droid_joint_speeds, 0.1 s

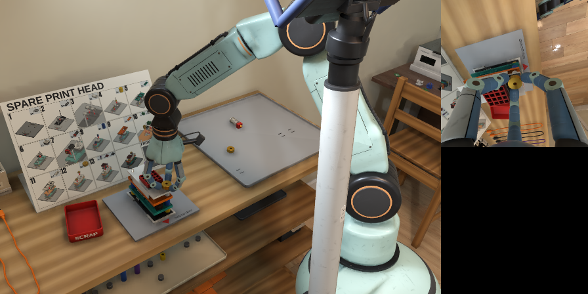R joints -36 18 106 -7 49 -94, 364 268 115, 0 0 -100, -70 72 0, 24, tips 0 -19 146, 18 11 147, -17 10 146. Torso joints 251. Base. Camera -354 725 826, 61 -54 -57, -63 -77 6

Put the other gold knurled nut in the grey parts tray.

[0.00, 0.00, 0.00, 0.00, 0.00, 0.00, 0.85, 0.000, -0.027, 0.004, 0.028, 0.004, 0.002, 0.023, -0.009, 0.004, 0.000, 0.000, 0.000, 0.00]
